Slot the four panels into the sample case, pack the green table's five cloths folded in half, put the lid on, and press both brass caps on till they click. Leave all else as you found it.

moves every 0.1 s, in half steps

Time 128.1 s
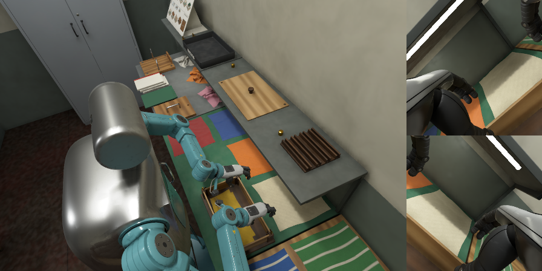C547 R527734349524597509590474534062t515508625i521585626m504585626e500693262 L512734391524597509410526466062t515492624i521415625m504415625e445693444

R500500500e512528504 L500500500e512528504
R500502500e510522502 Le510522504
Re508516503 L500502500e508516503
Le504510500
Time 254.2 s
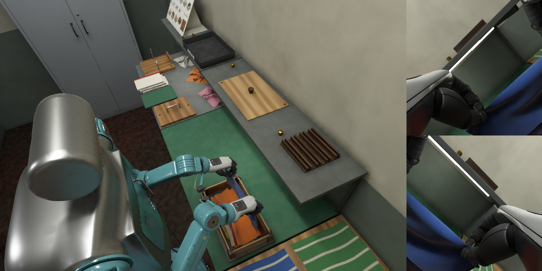C547 R519713345535593513587463533000t517536625i520550623m504549621e444706275 L503713388535593513414537466000t517462625i521448624m504451621e398707381

hold
hold
hold
hold
hold
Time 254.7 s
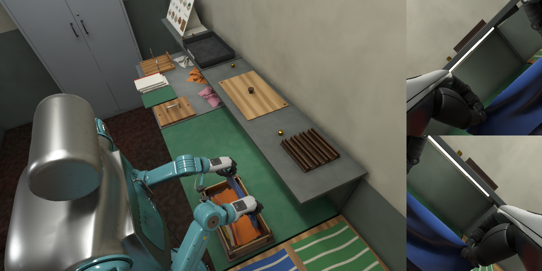C547 R519713345535593513587463533000t517536625i520550623m504549621e444706275 L503713388535593513414537466000t517462625i521448624m504451621e398707381

R493502499499500503500e505500496 L493502499499500503500e499500507
R485504495497500508500e510500492 L485504495497500508500e498500516
R477506492495500513500e515498489 L477506492495500513500e500498526
R470508491494500516500e520498485 L470508491494500516500e501498532
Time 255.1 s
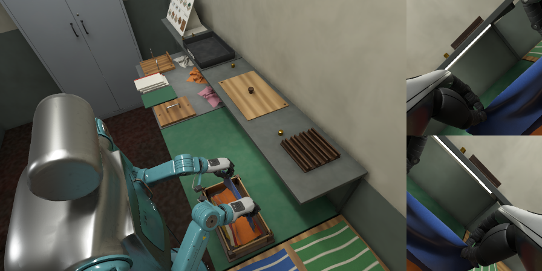C547 R515714344529595510589469534000t517536625i520550623m504549621e445706274 L499714386529595511411531465000t517462625i521448624m504451621e398707384

R465510489492500518500e522498484 L465510489492502518500e499498535
R462512486493500520500e522498484 L460512488493502520500e499496535
R455512486493500520500e526496480 L456512484493500520500e499494539
R452512483493500520500e529494477 L452512483491500521500e498494542
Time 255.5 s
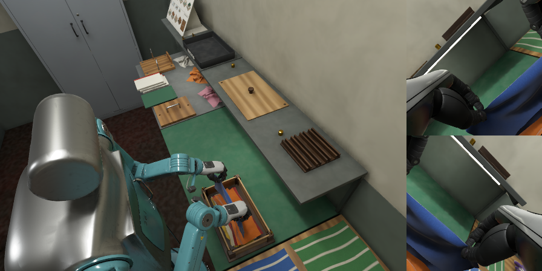C547 R505716341515599506592484535000t517536625i520550623m504549621e450706269 L489717383515599506408516465000t517462625i521448624m504451621e398706392

R448512480493500520500e528494473 L449512482492500518500e490496524
R448514479492500518500e514496477 L448514480494500518500e482500503
R456520482493500514500 L453520481494500516500
R463524485494500511500 L463524485495500513500
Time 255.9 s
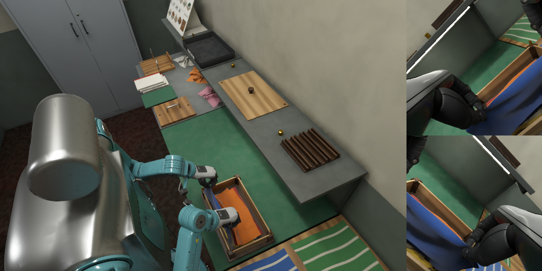C547 R495720337504600501593496536000t517536625i520550623m504549621e453705265 L478720379503600501407504464000t517462625i521448624m504451621e394705394

R475522491497500508500 L475522491497500508500
R484518494499500507500 L484518494498500505500
R494518496 L492518497
R502522499 L503522501
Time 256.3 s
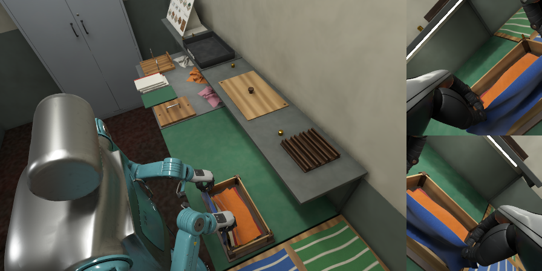C547 R492724336500600500593500536000t517536625i520550623m504549621e450706263 L475724378500600500407500464000t517462625i521448624m504451621e390706394

R510528504 L511528506
R518532508 L518532508
R529534512 L528534510
R537536515e532494499 L536534513
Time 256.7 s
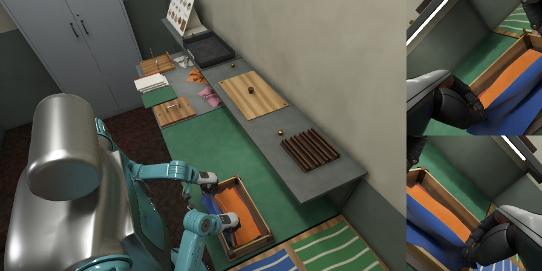C547 R496731338500600500593500536000t517536625i520550623m504549621e450705262 L480731380500600500407500464000t517462625i521448624m504451621e391706394

R542538517501500497500e546490496 L544536516501500497500
R548538517502500495500e537490500 L549540519502500495500
R549538519504500494500 L550540520501500493500
R550538520503500492500 L549538519503500492500
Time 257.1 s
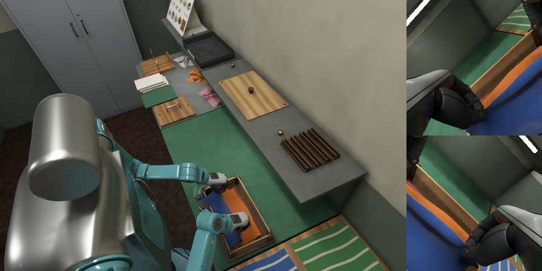C547 R507740341503600501593497536000t517536625i520550623m504549621e458704263 L490740384503600501407503464000t517462625i521448624m504451621e396705395

R549538519504500490500 L549538519504500490500
R546538517505500487500 L546538517505500487500
R541536515505500487500 L539536516505500487500
R537532515504498490500 L534532514504500488500e517496515
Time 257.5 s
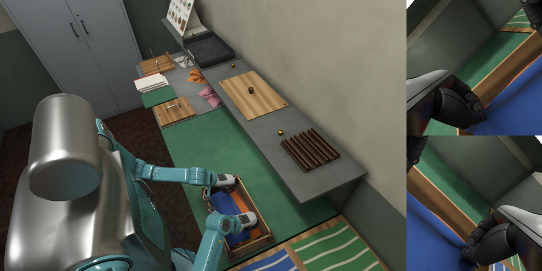C547 R517748345511599504593488536000t517536625i520550623m504549621e460703266 L500748388511599505407512464000t517462625i521448624m504451621e401705394

R529526512503500492500 L531526511e520492526
R521522509504500494500 L524522510502500495500e518494516
R513512505 L513512505
L503504501
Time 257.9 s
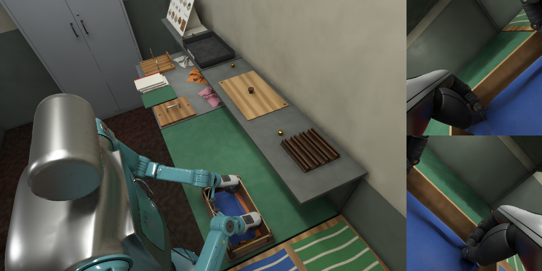C547 R521752347515599506592484536000t517536625i520551623m504549621e461703268 L504752389514599506408515464000t517462625i521448624m504451621e404704397

hold
hold
hold
R492494497499500503500 L492492497498500501500
R484484494497500503500 L484484494499500503500
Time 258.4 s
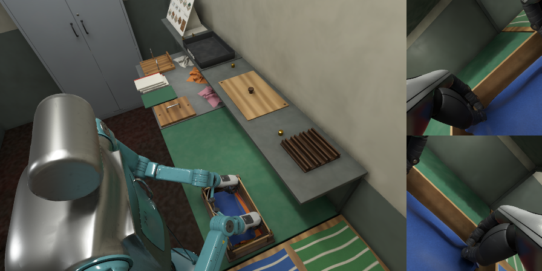C547 R520751346514599505592485536000t517536625i520551623m504549621e461703268 L503751389514599505408515464000t517462625i521448624m504451621e404704397

R474472489498500505500 L474472489498500505500
R463462485497500508500 L464462487497500508500
R456454482496500510500 L456454484496500510500
R451450481495500513500e496500486 L451450481495500513500
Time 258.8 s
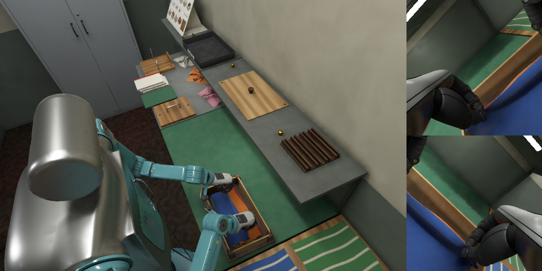C547 R511742343508600503593492536000t517536625i520551623m504549621e459704265 L495742386508600503407508464000t517462625i521448624m504451621e400704398

R448448480495500513500 L448448480495500513500
R448446480496500510500 L448446480496500510500
R451444481497500508500 L451444481498500510500
R456442484496500506500 L457444481
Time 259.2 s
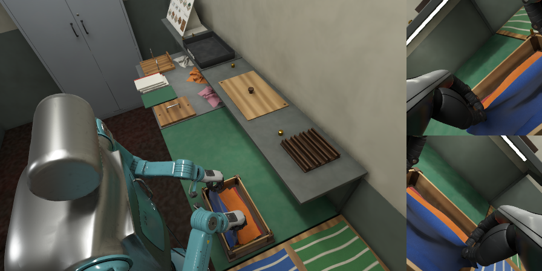C547 R500730339501600501593499536000t517536625i520551623m504549621e457704262 L484730382501600500407501464000t517462625i521448624m504451621e396704399

R467446488 L468446485
R479448491 L476448490e510498504
R490454496 L488454496
R496462500 L497462499
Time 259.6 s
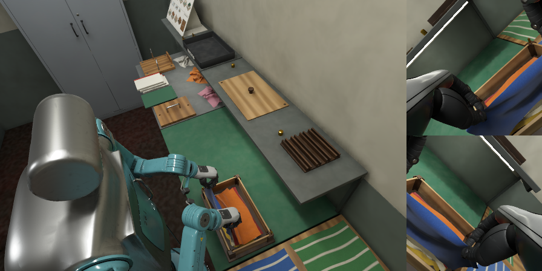C547 R496720337500600500593500536000t517536625i520551623m504549621e457704264 L480720380501600500407501464000t517462625i521448624m504451621e397704399

R500472500 L502472499
R502482499 L500482500
R501492502
L500498500
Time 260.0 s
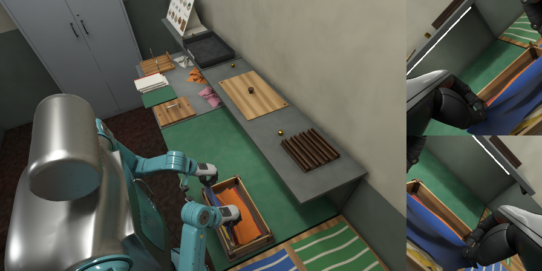C547 R496716337500600500593500536000t517536625i520551623m504549621e458704266 L480716380501600500407501464000t517462625i521448624m504451621e399704399

hold
hold
hold
hold
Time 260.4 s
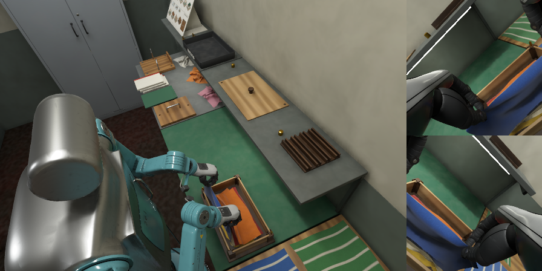C547 R496716338500600500593500536000t517536625i520551623m504549621e458704267 L480716380501600500407501464000t517462625i521448624m504451621e400704399

hold
hold
hold
hold
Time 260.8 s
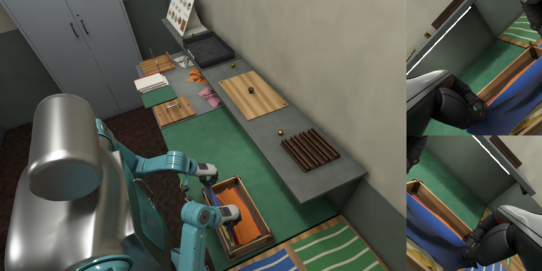C547 R496716338500600500593500536000t517536625i520551623m504549621e458704267 L480716380501600500407501464000t517462625i521448624m504451621e400704399

hold
hold
hold
hold
hold
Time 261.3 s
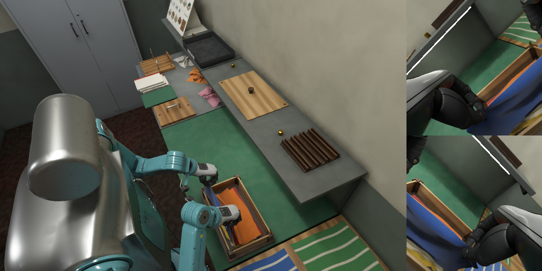C547 R496716338500600500593500536000t517536625i520551623m504549621e458704267 L480716380501600500407501464000t517462625i521448624m504451621e399704399

hold
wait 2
R507496501501500497500 L508496503
R518494506 L518494506501500497500
R528490510502500495500 L528492510502500495500
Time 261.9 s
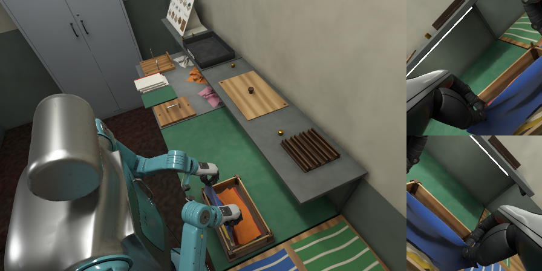C547 R498716338501600500593499536000t517536625i520551623m504549621e459703267 L482716380501600500407501464000t517462625i521448624m504451621e401704399

R534488514503500492500e522492506 L534488514503500492500
R539490516503500492500e525490507 L539490516503500492500
R542494517502500495500e524492510 L542492517501500493500
R544496516502500495500e524492510 L544496518502500495500
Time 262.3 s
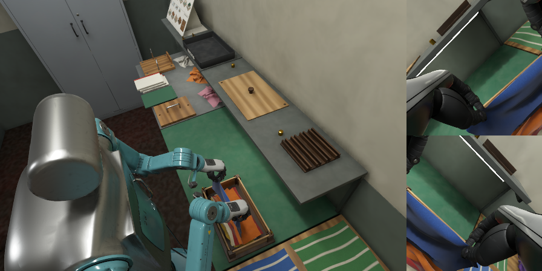C547 R506714341506600502593494536000t517536625i520551623m504549621e464702269 L490714384506600502407507464000t517462625i521448624m504451621e406703400

R544498518502500495500e532486504 L544500518
R544504518503500497500e539482499 L544504516501500497500
R544510516503500497500e530484500 L544510516500500496500
R538522512e515492500 L537522515
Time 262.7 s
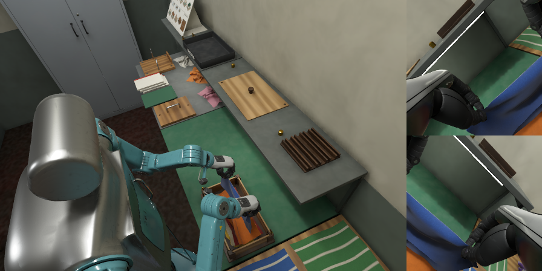C547 R516715345509600503593491536000t517536625i520551623m504549621e471698270 L500715387508600503407509464000t517462625i521448624m504451621e412701400

R528532510 L526532511
R512542504500500500500 L513540505
R500546500 L502546499500500500500
R490546496499500503500 L490546496499500503500
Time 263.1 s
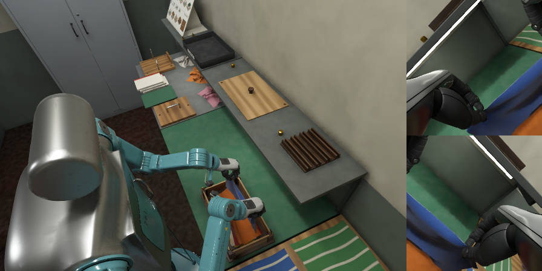C547 R519723346509600503593491536000t517536625i520551623m504549621e470699269 L503723389508600503407509464000t517462625i521448624m504451621e411702400

R480540493498500505500 L479542491500500504500
R471536488498500505500 L471536488498500505500
R466530486498500505500 L467530488496500506500
R462526486499500507500 L462526486497500508500
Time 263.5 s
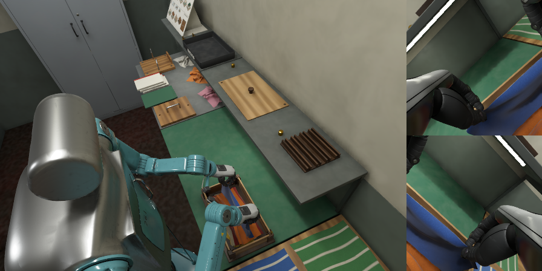C547 R514731344505600502593495536000t517536625i520551623m504549621e466701267 L497731387505600501407505464000t517462625i521448624m504451621e405703399

R462522486497500508500 L461522484499500507500
R459518485497500508500 L459518485499500507500
R458516483497500508500 L456516484497500508500
R456512482497500508500 L456512484497500508500
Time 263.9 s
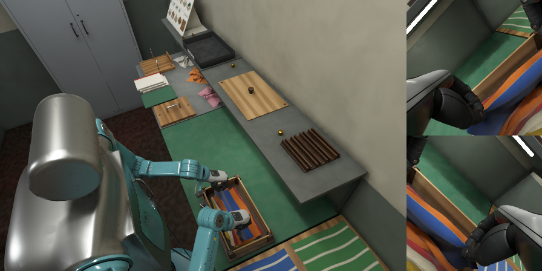C547 R505735341499600500593501536000t517536625i520551623m504549621e461703263 L488735383499600500407499464000t517462625i521448624m504451621e398704398

R456508482497500508500 L458508483497500508500
R456502484496500506500 L456502484497500508500e473500503
R456496484498500505500 L456496484e474500505
R459488485 L459486485499500503500
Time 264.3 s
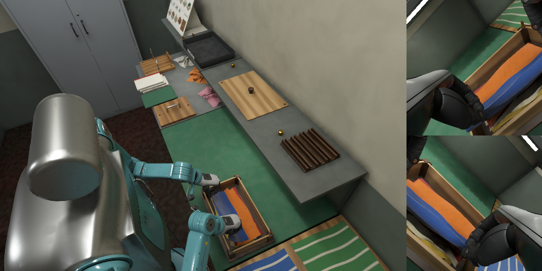C547 R495736337495600498593506536000t517536625i520551623m504549621e456704260 L479736380495600498407494464000t517462625i521448624m504451621e392705398

R463476485499500503500 L463476485499500503500
R474466489498500501500 L474464489
R484458494499500498500 L484458494502500499500
R493452499500500496500 L495454498503500497500
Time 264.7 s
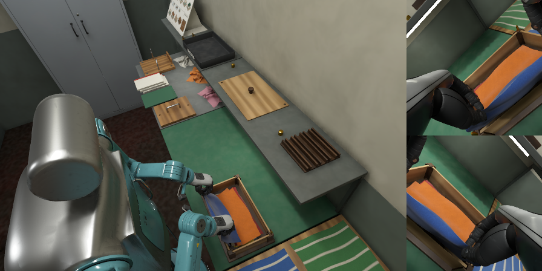C547 R489729335495600498593506536000t517536625i520551623m504549621e454705259 L473729377495600498407494464000t517462625i521448624m504451621e390705397

R503452501502500495500 L503454501502500495500
R513456505502500495500 L512456504502500495500
R522462510502500495500 L523462508502500495500
R529476512502500495500 L529474512502500495500
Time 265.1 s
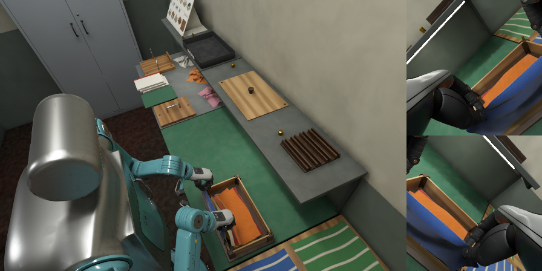C547 R491719336499600499593501536000t517536625i520551623m504549621e457704263 L475719378499600500407499464000t517462625i521448624m504451621e395705397

R531488513e530492509 L531488513
R526494511e529490507 L526496511
R520498507 L520498507
hold
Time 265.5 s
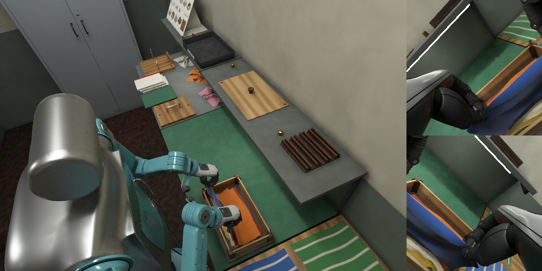C547 R497718338500600500593500536000t517536625i520551623m504549621e462702265 L481718380500600500407500464000t517462625i521448624m504451621e399704397

hold
hold
hold
hold
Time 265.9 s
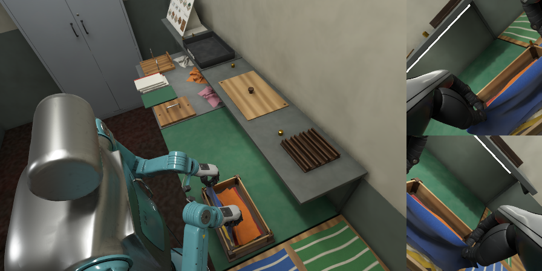C547 R497718338500600500593500536000t517536625i520551623m504549621e462702265 L481718380500600500407500464000t517462625i521448624m504451621e400704397

hold
hold
hold
hold
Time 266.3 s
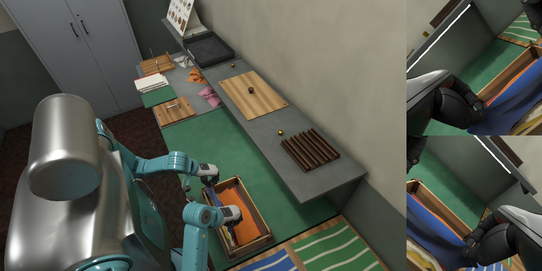C547 R497718338500600500593500536000t517536625i520551623m504549621e462702265 L481718380500600500407500464000t517462625i521448624m504451621e400704397

hold
hold
hold
hold
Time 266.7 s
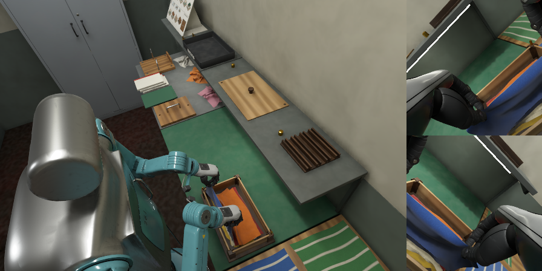C547 R497718338500600500593500536000t517536625i520551623m504549621e462702265 L481718380500600500407500464000t517462625i521448624m504451621e400704397

hold
hold
R500510500 L500510500
R500520500 L500522500
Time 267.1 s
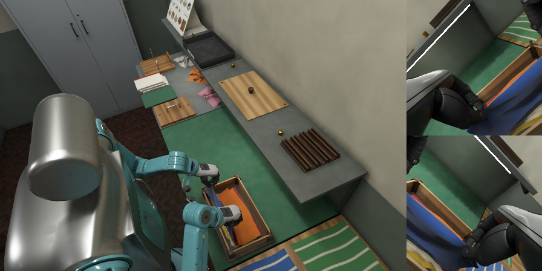C547 R497718338500600500593500536000t517536625i520551623m504549621e461703265 L481718380500600500407500464000t517462625i521448624m504451621e399704397

R502526499 L501526502
R503526501 L503526501
R505526502 L505526502
R510526504 L510524502
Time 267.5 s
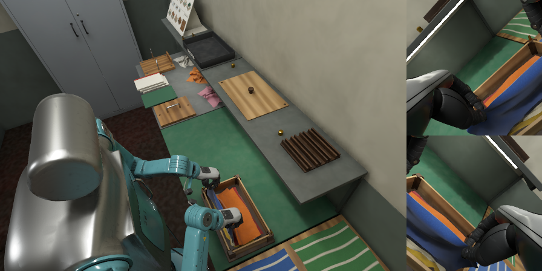C547 R498724338500600500593500536000t517536625i520551623m504549621e460703263 L482724381500600500407500464000t517462625i521448624m504451621e397705397

R516526506501500497500 L516524506501500497500
R520526507 L521526509500500496500
R525526509502500495500 L525528509500500496500
R531528511 L529528512502500495500
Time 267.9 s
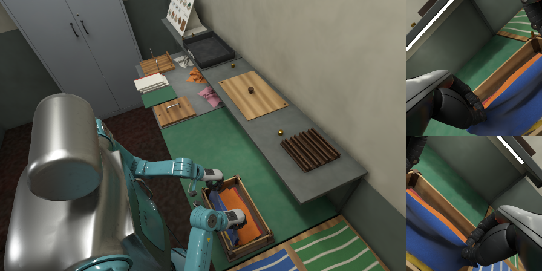C547 R502730340502600501593498536000t517536625i520551623m504549621e460703262 L486730382502600501407502464000t517462625i521448624m504451621e397705398

R533530512504500494500 L533530512503500492500
R534532514505500491500 L536532513503500492500
R534534514504500490500 L534534514504500490500
R534536514505500487500 L534536514505500487500
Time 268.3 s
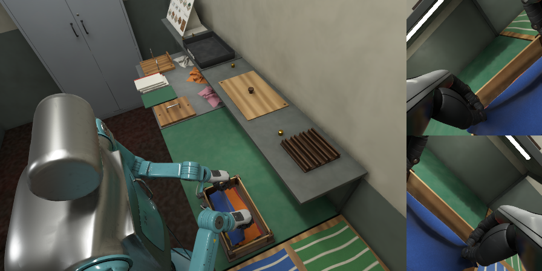C547 R510737343508600503593492536000t517536625i520551623m504549621e461703263 L494737385508600503407508464000t517462625i521448624m504451621e399704398

R531536513505500487500 L531538511505500485500
R528538510505500487500 L528536510505502485500
R525536509505500485500e502500499 L524536510505502487500e501500502
R521536509507500486500 L522536510505500487500e502500499
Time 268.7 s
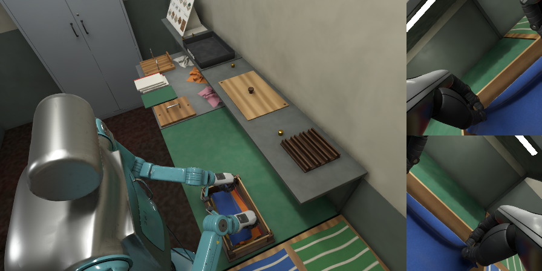C547 R516745345517598506592481535000t517536625i520551623m504549621e461703264 L500745388517598507408519465000t517462625i521448624m504451621e399705397

R518532508507500486500 L521532509505500485500
R516528506505500487500 L516528506505500487500
R510522504504500488500 L510524504504498490500
R508518503504500490500 L508518503502500490500
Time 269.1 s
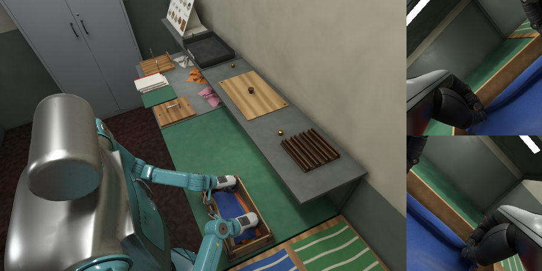C547 R520751347527596510590472534000t517536625i520551623m504549621e460703265 L504751389526596510410528465000t517462625i521448624m504451621e399705395

R505510502 L504510500501500493500
hold
hold
R500500500
R497498499 L500498500
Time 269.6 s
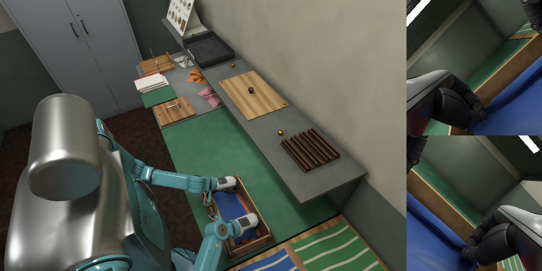C547 R521752347529595511589469534000t517536625i520551623m504549621e459703265 L505752389529595511411531466000t517462625i521448624m504451621e398705394

R495492498497500503500 L496492500500500504500
R490484496497500508500 L488484496497500508500
R484474494496500512500 L482474492496500512500
R476466490494500516500 L476466490494500516500
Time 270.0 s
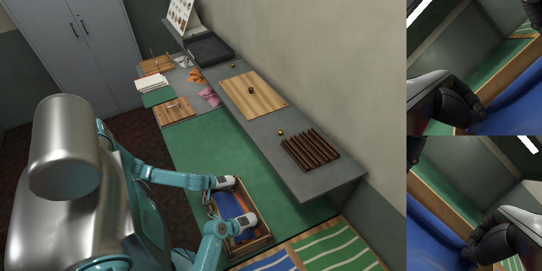C547 R519749346524597509590474534000t517536625i520551623m504549621e459703264 L502749389524597510410526465000t517462625i521448624m504451621e398705395

R469460489492500516500 L471460488492500518500
R466458486492500518500 L467456488492500518500
R463456485494500518500 L464456487494500516500
R464456487494500516500 L463456485495500515500
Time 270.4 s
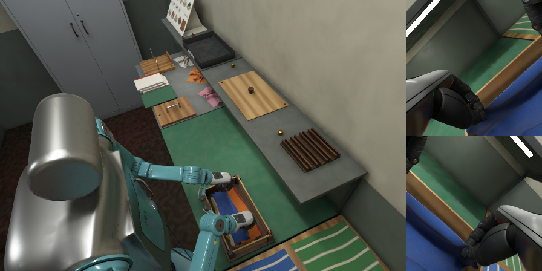C547 R511740343512599505593487535000t517536625i520551623m504549621e460703262 L495740386512599504408513464000t517462625i521448624m504451621e397705397

R464456487495500513500e506498498 L463456485495500513500e499498509
R464456487496500510500 L466456486496500510500
R469454487495500509500 L467454488498500510500
R471450488496500506500 L469450489497500508500
